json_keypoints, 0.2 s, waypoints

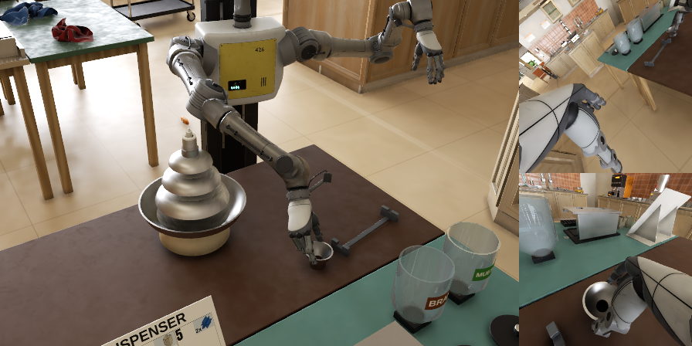R 884 -59 51, 29 36 -89, 77 -64 -1, 47, tips 11 7 134, 16 94 136, 7 47 78, -11 43 70. L 386 576 292, 0 0 -100, -100 0 0, 104, tips 9 10 133, 25 -112 135, 7 -113 135, -11 -113 131. Base. Camera 1855 -613 1022, -78 30 -55, 35 94 2
{"right": {"points": [849.7, -102.2, 157.3, 858.7, -37.5, 51.2, 910.2, -80.6, 50.6], "thumb": [11.5, 7.2, 134.0], "index": [16.3, 93.9, 135.5], "middle": [6.9, 47.3, 78.4], "ring": [-10.8, 43.3, 69.7]}, "left": {"points": [386.0, 576.3, 412.4, 324.0, 576.1, 292.5, 447.7, 576.1, 292.3], "thumb": [8.8, 9.9, 133.1], "index": [24.9, -112.5, 134.8], "middle": [6.5, -112.5, 135.3], "ring": [-11.3, -113.2, 131.3]}, "base": [0.0, 0.0, 0.000]}

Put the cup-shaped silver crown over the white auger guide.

{"right": {"points": [849.8, -101.8, 163.0, 867.7, -44.4, 56.8, 901.6, -72.9, 56.4], "thumb": [12.5, 25.6, 133.0], "index": [17.3, 77.9, 135.0], "middle": [6.9, 47.2, 75.1], "ring": [-10.8, 43.3, 66.8]}, "left": {"points": [386.1, 576.1, 412.4, 324.1, 576.0, 292.4, 447.8, 576.0, 292.3]}, "base": [-0.1, 0.0, 0.000]}
